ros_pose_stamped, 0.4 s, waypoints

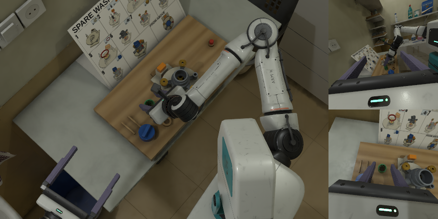R 479 -193 113, 59 -9 -80, -15 -99 0, 56. L 432 108 328, 7 -100 -7, -99 -6 -9, 128. Camera 90 216 1493, 22 -28 -93, -81 -58 -2
right_pose: {position: {x: 0.4791, y: -0.1926, z: 0.1130}, orientation: {x: 0.946, y: -0.072, z: 0.316, w: 0.025}}
right_gripper: {position: 0.0563}
left_pose: {position: {x: 0.4318, y: 0.1075, z: 0.3285}, orientation: {x: 0.510, y: -0.524, z: 0.520, w: 0.441}}
left_gripper: {position: 0.1280}

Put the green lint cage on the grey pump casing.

right_pose: {position: {x: 0.4868, y: -0.1930, z: 0.0774}, orientation: {x: 0.946, y: -0.073, z: 0.316, w: 0.025}}
left_pose: {position: {x: 0.4319, y: 0.1075, z: 0.3284}, orientation: {x: 0.510, y: -0.525, z: 0.520, w: 0.442}}
